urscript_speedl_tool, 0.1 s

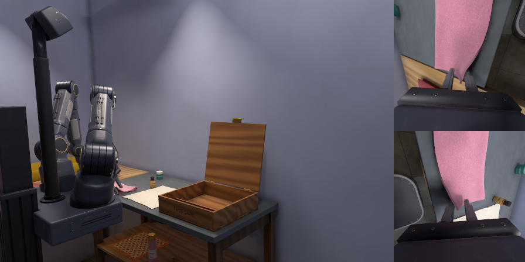R -416 460 1541, 34 87 37, 58 -50 64, 24. L -565 461 1691, 34 87 37, -58 50 -64, 24. Base. Camera 494, 0 12 99, 100 3 0

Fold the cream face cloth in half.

speedl(in_tool([-0.043, 0.041, -0.126, 0.23, -0.01, 0.09]), a=5) # right
rq_move(200) # right
speedl(in_tool([0.057, -0.036, -0.125, -0.24, -0.03, 0.00]), a=5) # left
rq_move(199) # left
set_base([0.000, 0.000, 0.00])
